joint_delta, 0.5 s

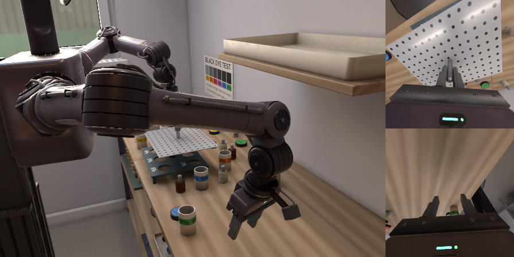R joints 118 63 -134 88 -73 33 -2, 456 -370 116, -14 31 -94, -91 -41 0, 54. L joints 120 57 -117 124 -73 7 130, 437 208 175, 16 -7 -98, 43 90 0, 13. Torso joints 731. Base. Camera 207 -960 587, 22 92 -33, 96 -26 -6

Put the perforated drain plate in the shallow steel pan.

L501500501500499501501487 B492617501
